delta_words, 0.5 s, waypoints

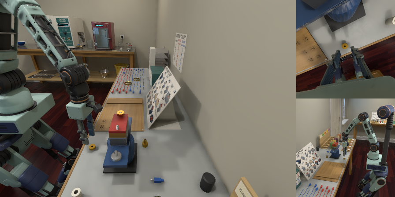R -249 437 455, 0 100 0, -12 0 -99, 42. Base. Camera 514, 2 47 88, 100 -3 0

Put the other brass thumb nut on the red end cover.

R right 5 down 57 away 2 ccw 1 B500500500
